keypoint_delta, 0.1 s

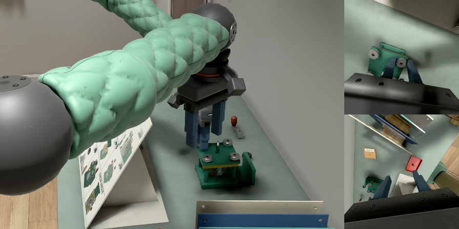R 72 533 938, 0 100 0, -72 0 -70, 58. L 92 749 1282, 0 100 0, -27 0 96, 31. Camera 845, 1 46 89, 100 -2 0

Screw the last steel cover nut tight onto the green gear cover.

R500500500 L500499500478500488522500513
